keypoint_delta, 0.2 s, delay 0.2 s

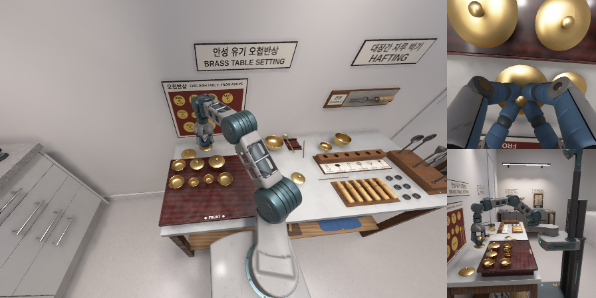R -107 619 638, 0 100 0, -82 0 58, 10, tips 0 -14 156, 14 0 157, 0 14 156, -15 0 156. Base. Camera 782, 0 72 69, 100 0 0

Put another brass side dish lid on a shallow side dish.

R420493444493499505508499491t500514493i478500487m500480489r520500488 B500500500
